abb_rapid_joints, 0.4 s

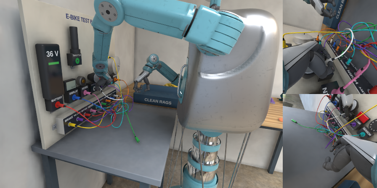R joints 13 20 -3 123 -134 101 172, 382 -191 129, -22 9 -97, 78 61 -12, 12, tips 17 28 106, 17 66 108, 6 44 74. L joints 114 8 -143 84 28 5 47, 570 2 172, 48 -3 -87, 6 100 0, 0, tips 15 -35 106, 19 -56 108, 7 -45 62. Torso joints 339. Base. Camera 119 744 429, 27 -92 -30, -96 -29 4
T_ROB_R: MoveAbsJ [13.2,20.0,-3.2,123.2,-134.1,100.7,171.9], vmax, fine, tool0;
T_ROB_R: g_MoveTo 12.3;
T_ROB_R: Set_thumb [17.5,27.7,106.3];
T_ROB_R: Set_index [17.3,66.2,107.8];
T_ROB_R: Set_middle [5.8,43.9,74.2];
T_ROB_L: MoveAbsJ [114.3,7.9,-143.2,83.9,28.5,5.2,46.7], vmax, fine, tool0;
T_ROB_L: g_MoveTo 0.2;
T_ROB_L: Set_thumb [14.8,-35.3,105.5];
T_ROB_L: Set_index [18.6,-56.1,107.7];
T_ROB_L: Set_middle [6.7,-45.0,61.9];
Set_torso [339.5];
Set_base [0.0,0.0,0.0];

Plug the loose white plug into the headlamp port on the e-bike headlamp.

T_ROB_R: MoveAbsJ [12.4,20.2,-3.3,123.6,-134.8,99.3,170.9], vmax, fine, tool0;
T_ROB_R: g_MoveTo 12.7;
T_ROB_R: Set_thumb [17.4,27.8,106.3];
T_ROB_R: Set_index [17.2,65.9,107.7];
T_ROB_R: Set_middle [5.7,44.0,74.5];
T_ROB_L: MoveAbsJ [114.7,8.6,-142.8,85.3,28.4,4.4,46.5], vmax, fine, tool0;
T_ROB_L: g_MoveTo 0.5;
T_ROB_L: Set_thumb [16.9,-49.1,98.5];
T_ROB_L: Set_index [22.8,-39.5,95.8];
T_ROB_L: Set_middle [6.6,-45.0,61.7];
